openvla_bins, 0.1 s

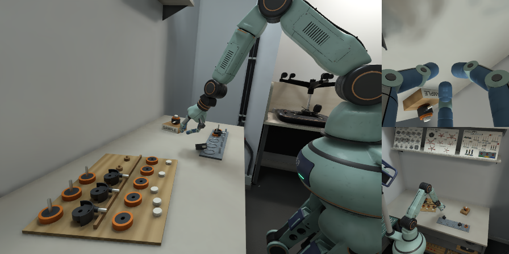R -27 13 911, -52 68 52, -81 -59 -4, 19, tips 0 -18 146, 15 8 146, -15 9 146. Base. Camera 391, 9 -95 -29

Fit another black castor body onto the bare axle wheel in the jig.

134 130 126 145 115 118 37 128 128 128 128 128 128 128 128 128 128 128 128
